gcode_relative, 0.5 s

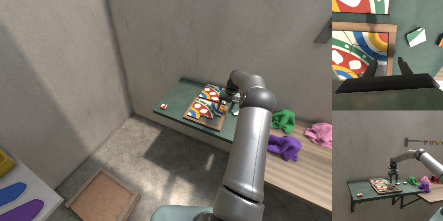R 664 -186 60, -14 6 -99, -32 -95 -2, 59. Camera 14 154 666, 72 4 -70, 5 -100 0

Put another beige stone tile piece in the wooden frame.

G91 G1 X13.9 Y-85.8 Z-12.6 A-3.3 B-7.4 C20.6 S58.6
